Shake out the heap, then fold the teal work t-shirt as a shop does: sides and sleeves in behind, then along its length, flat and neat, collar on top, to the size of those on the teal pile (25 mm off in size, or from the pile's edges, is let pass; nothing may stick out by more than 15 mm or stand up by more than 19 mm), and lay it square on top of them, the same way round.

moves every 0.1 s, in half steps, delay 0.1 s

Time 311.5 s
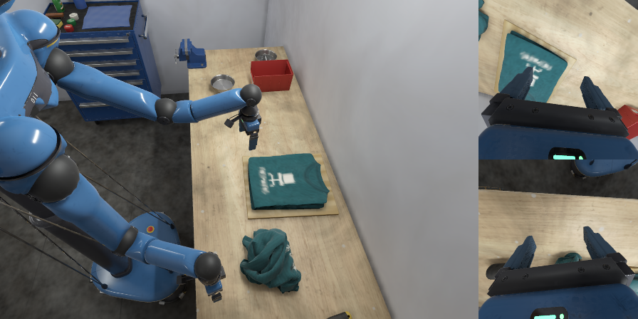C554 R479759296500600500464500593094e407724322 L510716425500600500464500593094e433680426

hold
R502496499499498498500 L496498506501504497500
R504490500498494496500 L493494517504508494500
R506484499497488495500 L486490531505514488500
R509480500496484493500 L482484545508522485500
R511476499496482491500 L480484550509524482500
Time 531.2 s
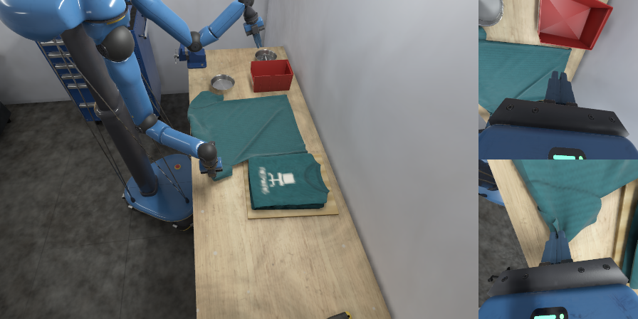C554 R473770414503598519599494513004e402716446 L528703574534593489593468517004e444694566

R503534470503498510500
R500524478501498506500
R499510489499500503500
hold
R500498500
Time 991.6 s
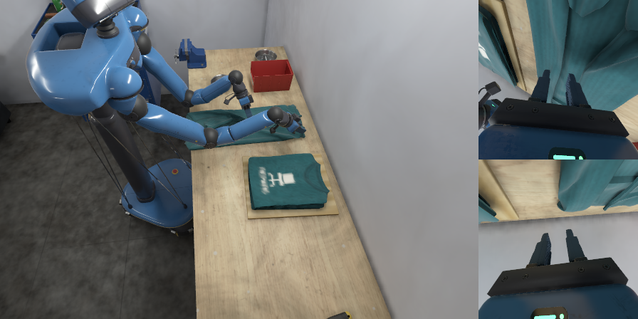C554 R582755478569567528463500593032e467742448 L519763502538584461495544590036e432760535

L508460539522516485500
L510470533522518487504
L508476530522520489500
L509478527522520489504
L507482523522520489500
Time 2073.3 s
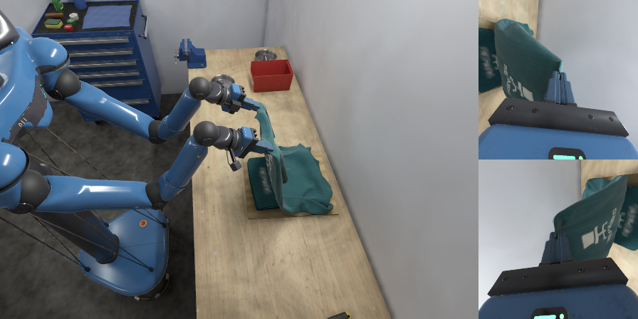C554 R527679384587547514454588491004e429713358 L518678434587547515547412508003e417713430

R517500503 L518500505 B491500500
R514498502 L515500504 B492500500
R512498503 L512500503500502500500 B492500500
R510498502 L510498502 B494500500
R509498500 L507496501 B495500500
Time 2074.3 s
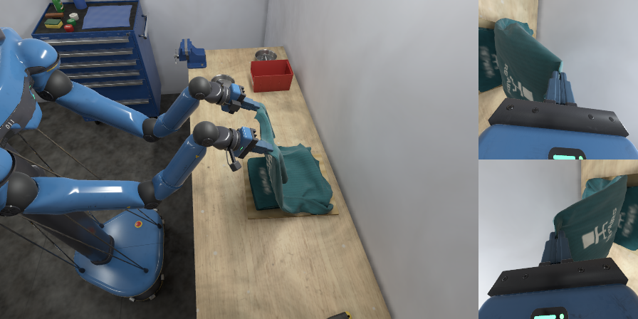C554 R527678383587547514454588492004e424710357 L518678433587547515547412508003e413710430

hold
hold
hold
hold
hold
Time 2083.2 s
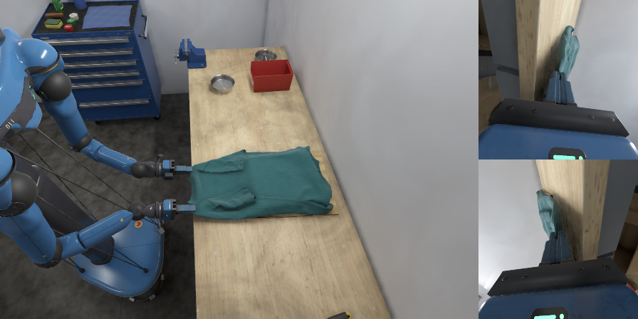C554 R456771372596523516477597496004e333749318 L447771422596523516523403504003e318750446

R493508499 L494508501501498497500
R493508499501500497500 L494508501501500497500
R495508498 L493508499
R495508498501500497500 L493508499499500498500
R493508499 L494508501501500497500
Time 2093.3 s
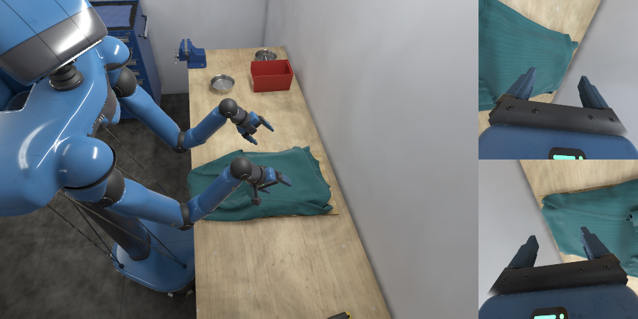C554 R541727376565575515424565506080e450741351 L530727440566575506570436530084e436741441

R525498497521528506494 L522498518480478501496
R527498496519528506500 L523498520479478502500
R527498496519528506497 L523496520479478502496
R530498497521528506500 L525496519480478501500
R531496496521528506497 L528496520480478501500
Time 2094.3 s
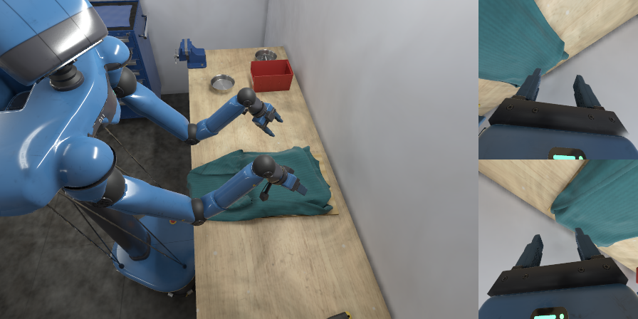C554 R558726373562578510437542566060e462733352 L545726451561579504548460578060e448733446

R539496499523526506496 L535498521479474502496
R541496498523526506500 L537496522477474502500
R544496499521526507497 L541496520478474504497
R548496499521526507500 L544498521479474503500
R551496500523524506496 L544498523479474502496
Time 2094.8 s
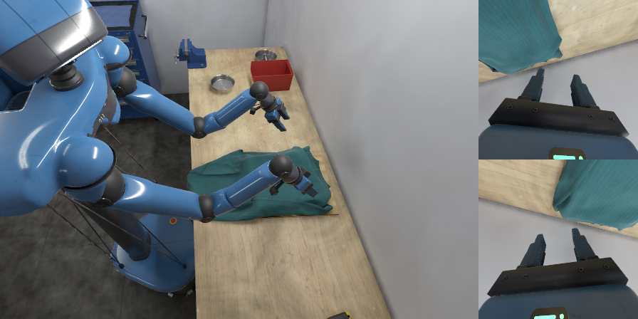C554 R570725373559580511455522586053e471726352 L555725457558581502527479594053e456726450

R551494500523524506500 L546498522477474502500
R550494498521524506500 L546496522477476502500
R542494500518520505500 L537496517483480502500
R531496500512514503500 L526498512489486501500
R515498499507508501500 L514498506494492501500
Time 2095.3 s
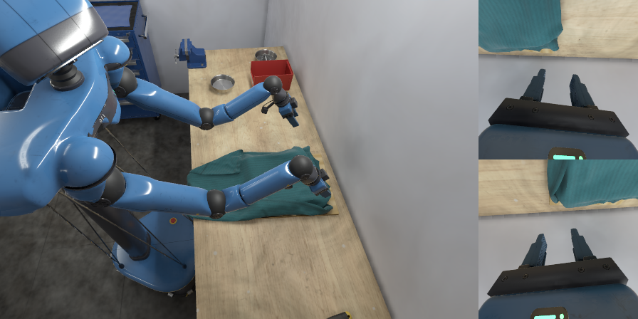C554 R583724373557581514473502596049e480715351 L567725462556583498505498600049e465716454

R502498499502502499497 L504498503497498499497
R497498499499500498497
R498498501500500500497 L497498499
R500498500500500500497
hold
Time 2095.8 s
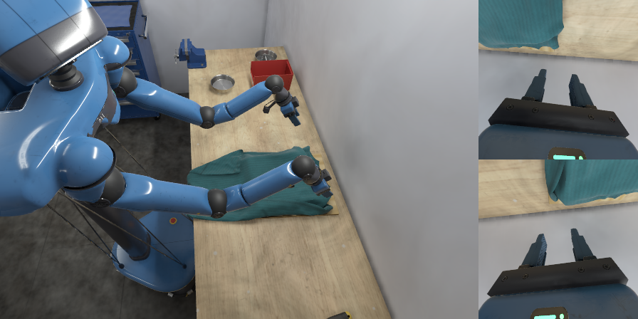C554 R584724373557581514476500597046e481714351 L568725463556583498504500600046e466715454

hold
hold
hold
R498502501 L498502501
R498514501e500514500 L498514501e500514500
R498528501e500530500 L500528500e502528499
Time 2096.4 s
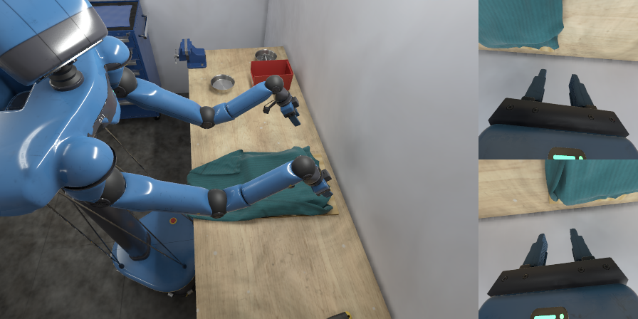C554 R584724373557581514476500597046e481714351 L568725463556583498504500600046e466715454

R500542500e500540500 L500540500e500540500
R502550499e497544499 L500548500e497544499
R500548500e497544499 L500550500e497544499
R498540501e500540500 L500542500e500540500
R498536501e500538500 L497536499e502538499
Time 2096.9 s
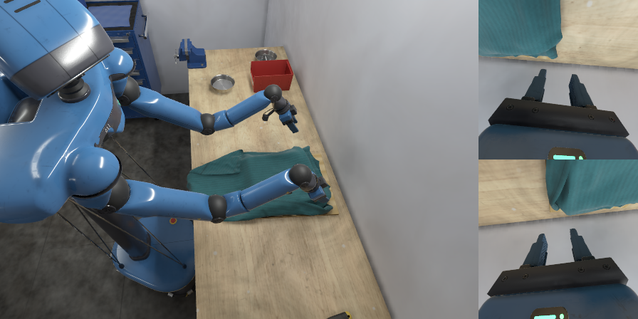C554 R584737373557581514476500597046e481724351 L568738463556583498504500600046e465725454

R499536498e500538500 L497536499e502538499
R499536498e502538499 L500536500e502538499
R500538500e500540500 L500538500e502538499
R500540500e500540500 L500540500e500540500
R498538501e500540500 L500538500e500540500
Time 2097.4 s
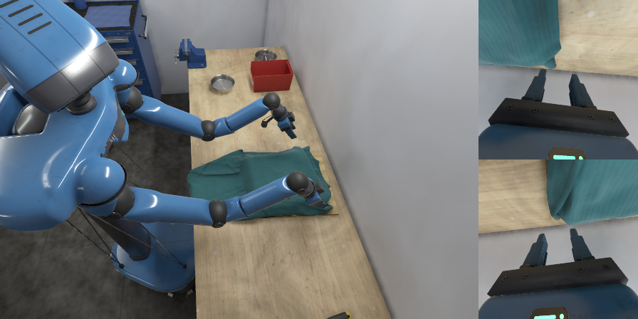C554 R584748373557581514476500597046e481735351 L568749463556583498504500600046e465736454

R498532501e503538501 L500534500e502538499
R500522500e504532500 L498522501e504532500
R500510500 L498508501
hold
hold
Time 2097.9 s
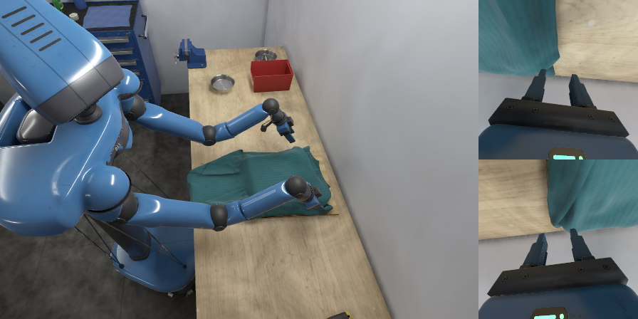C554 R584754373557581514476500597046e481744351 L568755463556583498504500600046e466745454

L497502499
hold
L500500500500500500503
L503502505500506500500
L502504513500514500506
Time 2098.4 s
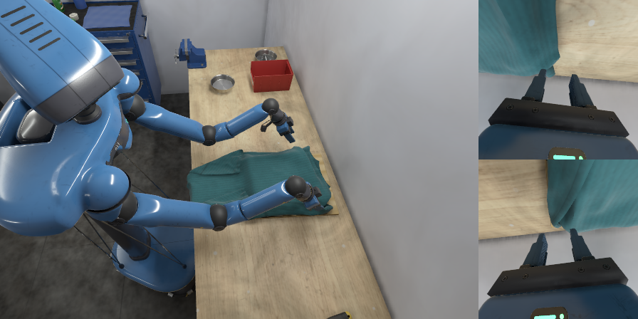C554 R584754373557581514476500597046e481744351 L568755463556583497504500600046e466745454

L502510519499524498500
L504512522498530496505
L503516525500532496500
L503516521500534496503
L503516516498534496500
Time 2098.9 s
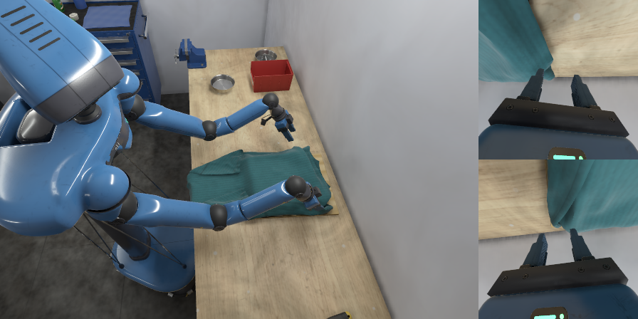C554 R584754373557581514476500597046e481744351 L569759468555581483529500596058e466743461

L503516516498532496503
L501518515498532496500
L502518513496532495503
L501520511496532495500
L502522508497532495500
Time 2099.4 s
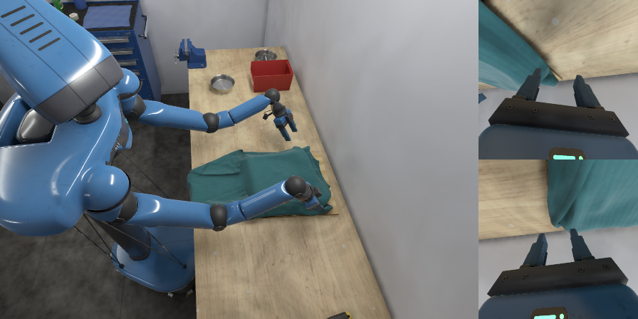C554 R584754373557581514476500597046e481744351 L570764472550579464558501582064e467738468

L501518506498526496500
L500512504498518496500
L498506501499510498500
L498502501500502500503
hold
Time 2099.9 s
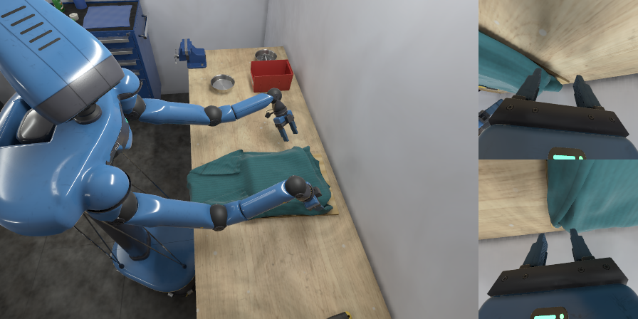C554 R584754373557581514476500597046e481744351 L571768473545577454572500570064e470731473

L500498500500500500500
hold
hold
hold
R502500499503504501500 L505492497501492502496
R506502499504506503500 L512486497501484502492
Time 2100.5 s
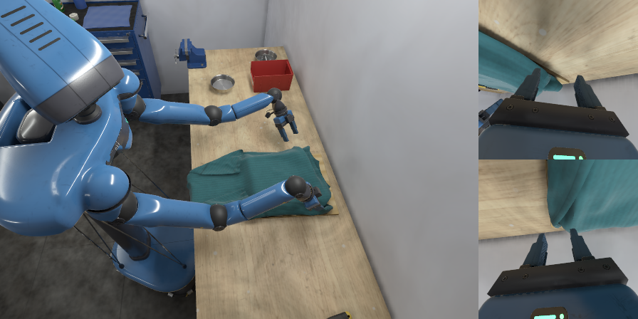C554 R584754373557581514476500597046e481744351 L571767473545577454572500570067e470730473

R511504499504510505500 L519480493504478503500
R513506500506514504497 L524476490504472503489
R512508501509516505500 L527476487503468505500
R512508501509516505500 L526482485503466505496
R513506500506516504500 L527486482504466503500
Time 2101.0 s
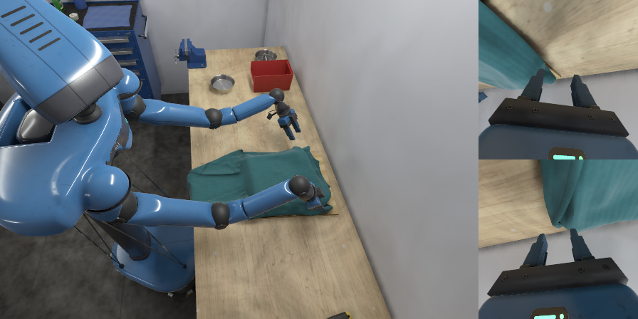C554 R587756373555582513488493599043e484740352 L577762471552580469551501586050e472731467

R512508501506514504500 L526494481504468503497
R510510502508514503500 L529498477502468504500
R512508501508516503497 L530498470502466504496
R511508499508516503500 L529498468501466502500
R509512500508516503500 L524500468501468502500
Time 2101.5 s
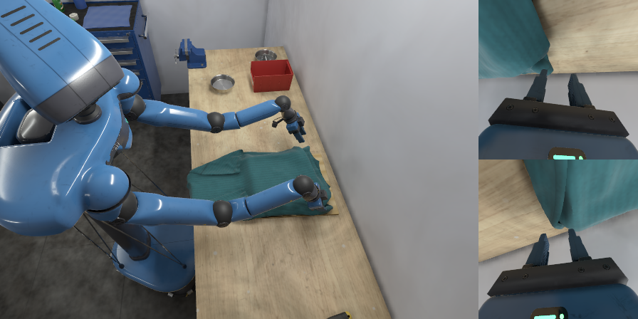C554 R591758373554583510501487599040e485737353 L584761465556582486525500597043e474729459

R509518500509516505500 L522504472502470504500
R509522500509514505500 L519510475502474504497
R508524498506512504500 L514518484499480503500
R506522499505508502500 L508522489499488503500
R503512501503504501500 L504512494501494502500
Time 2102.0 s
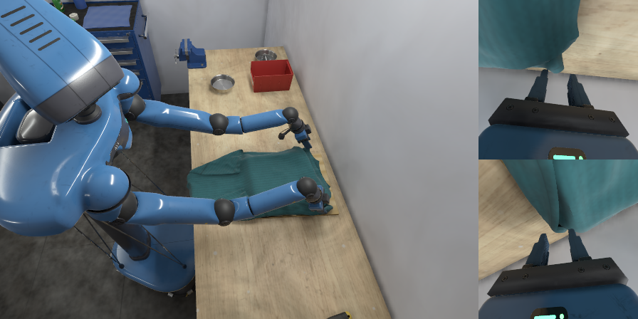C554 R593764373552585509516480597040e487735353 L590763458555583501499500600040e478722451

hold
hold
hold
hold
hold
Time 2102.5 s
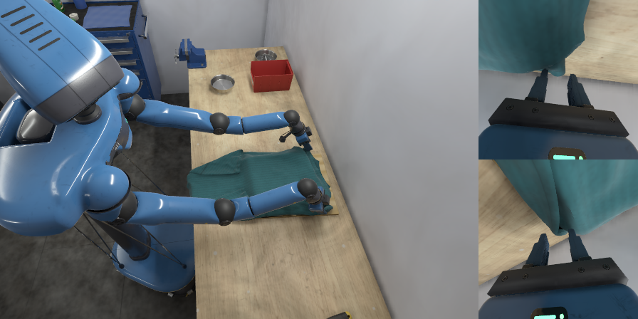C554 R594765373552585509518478596040e487734353 L591765458554584502496500600040e479720450

R500500500 L500500500
R502504499 L501502502
R504508498 L501506502499500498500
R503508496 L501506502
R503508496500500500497 L501508502499502498497
R504510498 L503508501
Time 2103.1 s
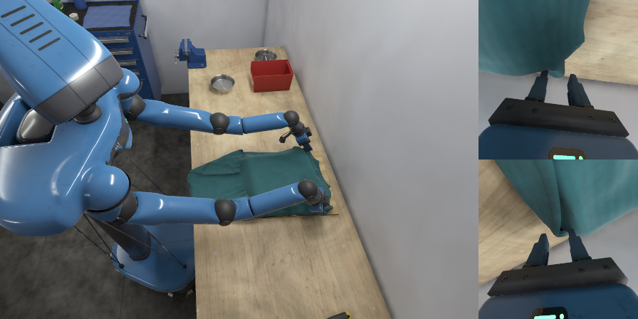C554 R594767373552585509518478596040e487734353 L591766458555583502496500600040e479720451

R504510498 L501510502502500499500
R498496501 L498500501
L499500498501500502500
hold
hold
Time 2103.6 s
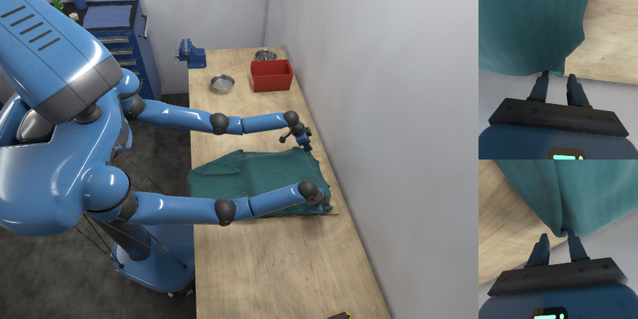C554 R595768373552585509518478596037e487734353 L591766458555583502497500600037e479721451

L498500501
hold
hold
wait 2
R502504499 L497502504487494495504
R504508498500502500500 L496504506474490493510
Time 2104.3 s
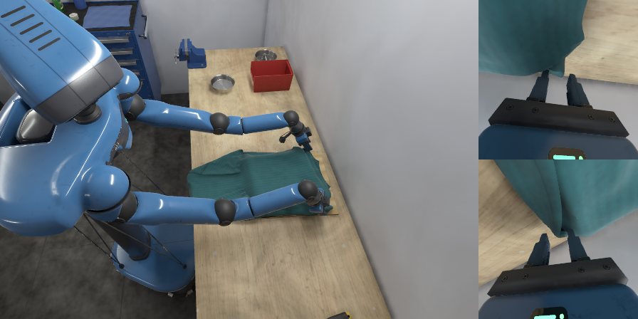C554 R595767373552585509518479596037e487734353 L591766458555583502497500600037e479720451

R504508498 L498504510469490491500
R502508499 L498504510469490491500
R501506497 L500502504471494490500
R501506497 L500504500473498491500
R503506496 L502504499476498492500
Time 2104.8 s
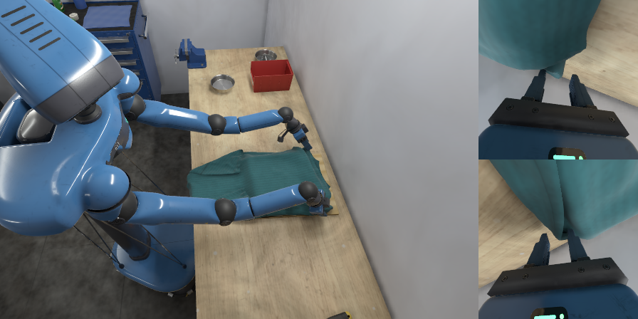C554 R595770372552585509519479596037e487734352 L590767460562577485489528596047e475728457

R504506498 L502504499477498494500
R502506499 L501504502475498494500
R502504499 L500504500474498493500
R500506500 L500504500476498492500
R500504500 L500504500477498494500
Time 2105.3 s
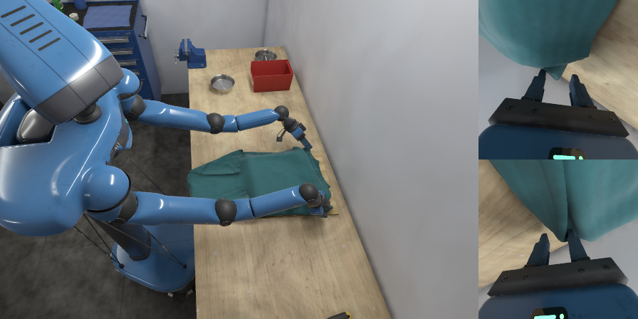C554 R596772372552585509519479596037e488733352 L591769460568567469490550586047e473731461

R500506500 L499504498475498494500
R500506500 L499504498475498494500
R500506500 L499506498477496494500
R500504500 L500504500479496493500
L500502500487498495500
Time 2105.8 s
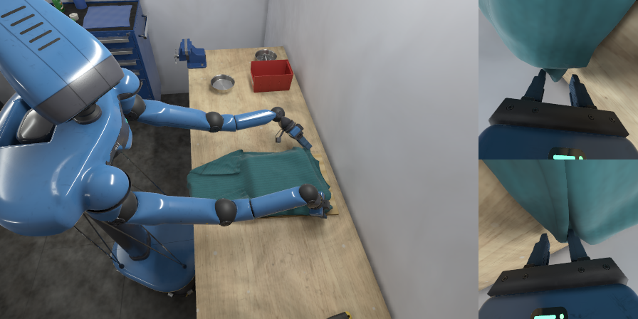C554 R596773372552585509519478596037e488733352 L591770459572554457491569572047e471733464

hold
hold
hold
R500500500500500500491 L502500499500500500489
R500500500500500500482 L501500497500502500477
L502498495
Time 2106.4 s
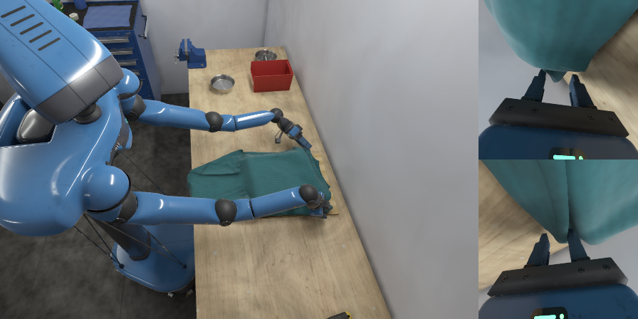C554 R596774372552585509519478596037e488733352 L591771459574550455492573568047e471733465

R501498502500500500473 L502498495500500500465
L502500495
R500500504500500500475 L501498493501500502491
R500500504 L501496493501500502494
L499496494
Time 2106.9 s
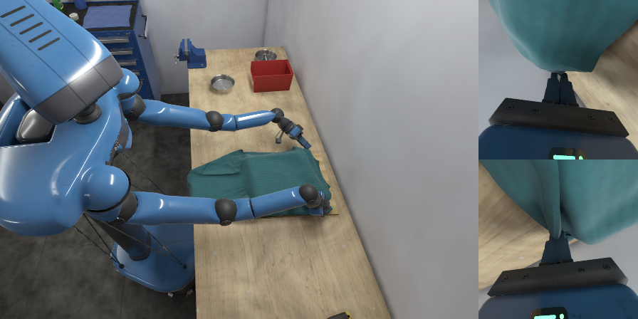C554 R596774373552585509519478596003e488733352 L592770458574550454492573568007e472732465

L500496496
hold
hold
hold
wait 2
R500494500499498498500 L497496504504500500500
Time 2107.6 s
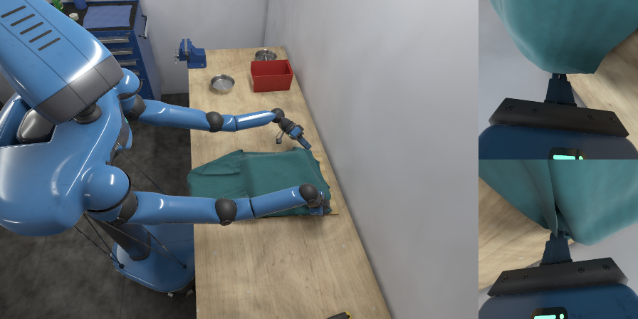C554 R596774373552585509519478596003e488733353 L592769457573550454492573568003e472732464

R500488500496496497500 L495492509509500500500
R501482502496494497500 L495490513514502502500
R503478501496490497500 L494488521520502504500
R503476501494490496500 L494486523521502503500
R503476501494490496500 L492488524521502503500
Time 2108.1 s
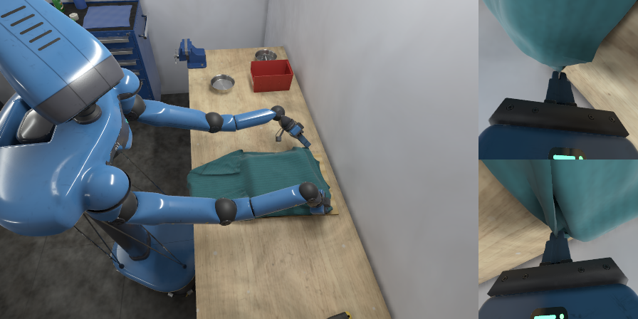C554 R597770373553584510513480597003e488733353 L591767460572556459492565575003e471733464

R502476504493488495500 L491492527521502506500
R502478504493488495500 L492492529521502506500
R503480505492488497500 L493492530520500504500
R504478507492488497500 L493492530518500505500
R501482506494490496500 L493494526515502504500
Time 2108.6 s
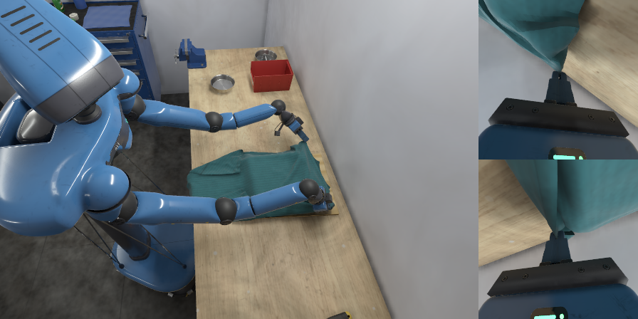C554 R598764374555583510502487599003e488732353 L589765468569566470491549587003e471733465

R500488504496494497500 L494496519512502503500
R501494502
R501498502499498498500
L500500500
hold
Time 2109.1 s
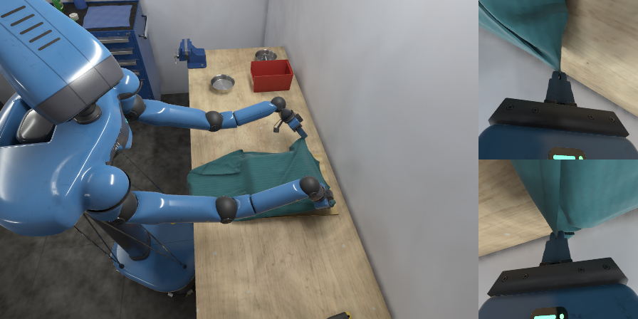C554 R598761375557582510497490599003e488731354 L588764472567570475491541591003e471732465

hold
hold
hold
R504498494497498499500 L503496501504498500500
R505498488496496497500 L507496501510498497500
R509498482496494495500 L511494499513498496500
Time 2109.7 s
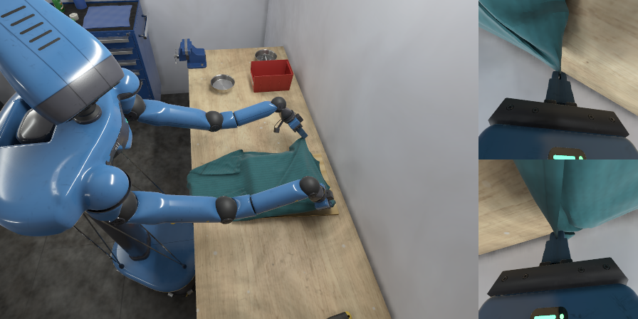C554 R599761374557581510495492600003e488731353 L588764472568570478490538592003e471732465

R513500476494492492500 L513496500518498496500
R514498473494492492500 L515496499521498497500
R515500475494492492500 L515498499519498498500
R514504478491492491500 L514498502519498498500
R512508479491492491500 L512500503519498498500
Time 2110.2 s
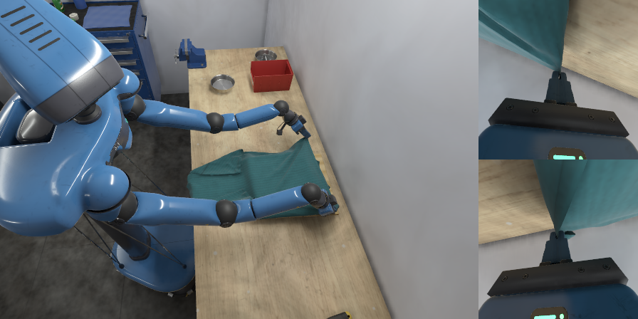C554 R602761368562578510488497599003e489732350 L592763472570570490490524597003e473731462

R511506481495494494500 L510500502514498497500
R508504485496496495500 L507498501510500497500
L504498500506500499500
hold
hold
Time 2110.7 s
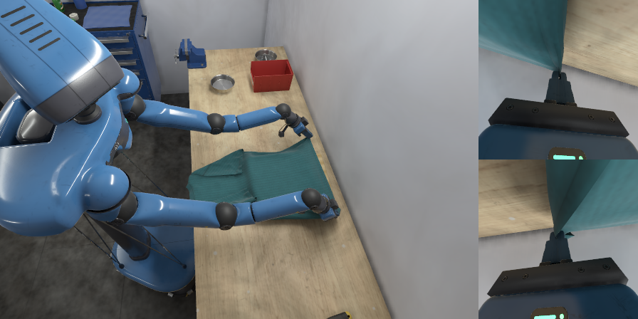C554 R604763364565576509484502599003e488733348 L594763472571570498489514598003e474730459

hold
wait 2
R499492503 L499494498503502501500
R499484507502500499500 L498484492506502504500
R497476512504502498500 L497474486509502505500
R497472517505502497500 L497470479510504506500
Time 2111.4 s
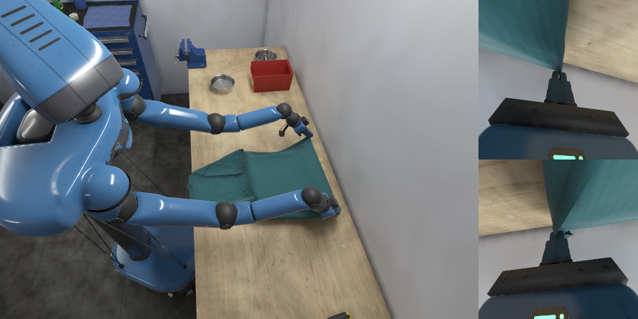C554 R604761366565575510484501599003e488733349 L594761471570571499490511599003e474729458

R494470521506500499500 L498468479511506508500
R494470525504500500500 L499470476510506506500
R495470527503500501500 L498472472504504505500
R494472529503498501500 L499472470
R492476533504496503500 L499474467498502501500
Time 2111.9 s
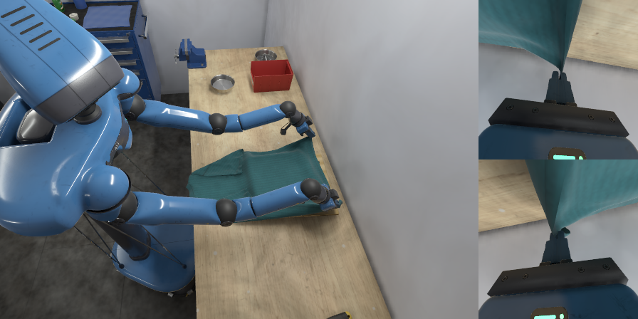C554 R603753372565575512485497599003e489732351 L594753464566575501494504600003e477725455

R492480535502496504500 L500478464496504502500
R495482536502496504500 L502484463497504504500
R494488538502496504500 L501490462497504504500
R492492539504496503500 L502492459496506502500
R492494539503494501500 L502494459496506502500
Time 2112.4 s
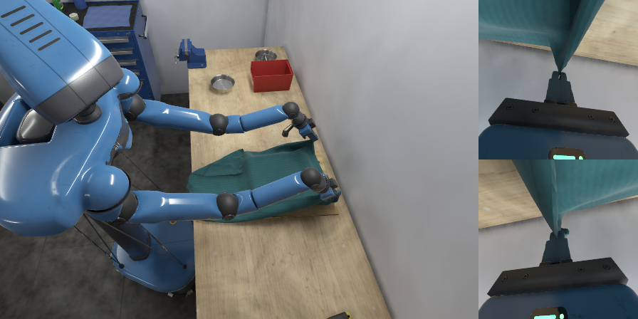C554 R601748382563576516481494598003e490728355 L594749454565576497497506600003e478722451

R495498540504494503500 L503498461496504502500
R495502540504494503500 L503502461496504502500
R494510538504494503500 L503508461496506502500
R495516536504494503500 L502514463496506502500
R496514529 L502514472496504502500
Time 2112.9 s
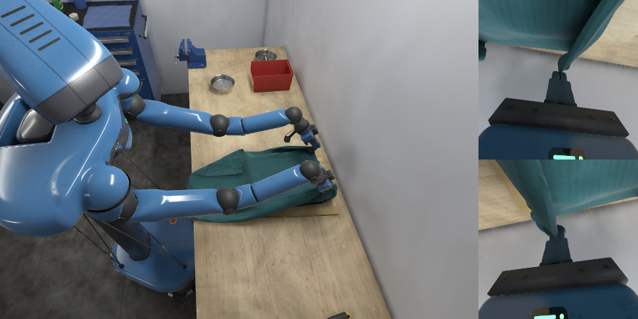C554 R600750393560577522476491597003e490725359 L595750443563577491502509600003e479719447

R497512521501496502500 L501512479499504503500
L501508488
R499500503
hold
hold
hold
